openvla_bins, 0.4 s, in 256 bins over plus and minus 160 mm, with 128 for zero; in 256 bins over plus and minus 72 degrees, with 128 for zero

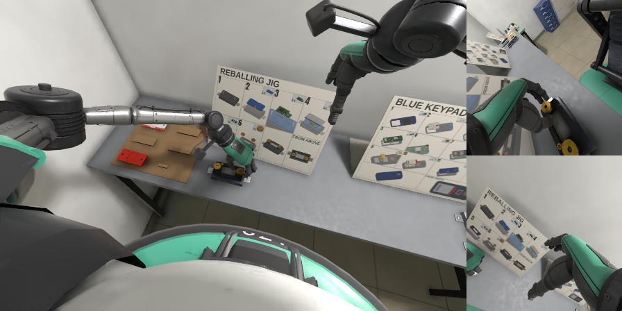R 203 -118 397, 0 53 85, 25 -82 51, 96, tips 15 -12 123, 21 106 124, 4 106 125, -13 107 122, -28 104 102. L 21 51 683, -2 53 85, -91 -36 20, 33, tips 15 -23 124, 24 -71 125, 6 -72 125, -10 -40 65, -21 -39 59. Base. Camera 665, 0 -53 -85

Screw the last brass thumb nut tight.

128 128 128 128 128 128 255 128 128 128 128 128 128 128 128 128 128 128 128 128 128 128 128 129 129 129 101 84 89 128 128 128 128 128 128 128 128 128 128 128 129 128 128 128 128 128 128
